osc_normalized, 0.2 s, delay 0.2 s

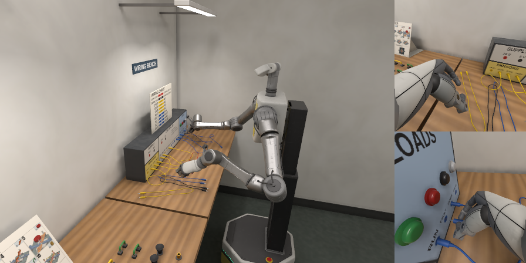R 751 -480 53, 59 16 -79, -3 -97 -22, 0, tips 18 39 122, 19 62 124, 7 48 69, -11 47 61. L 483 396 183, 35 -49 -80, -82 -58 0, 13, tips 16 -31 122, 18 -71 123, 6 -47 80, -11 -43 71. Base. Camera 106 1569 932, 24 -90 -37, -96 -26 2

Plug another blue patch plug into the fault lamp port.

[0.024, 0.002, 0.000, 0.000, 0.000, 0.000, 1.00, 0.000, 0.000, 0.000, -0.005, -0.002, 0.002, 0.000, 0.000, 0.000, 0.000, 0.000, 0.000, 0.002, 0.001, -0.002, 0.000, 0.000, 0.000, 0.77, 0.000, 0.000, 0.000, 0.000, 0.000, 0.000, 0.000, 0.000, 0.000, 0.000, 0.000, 0.000, 0.000, 0.000, 0.000]
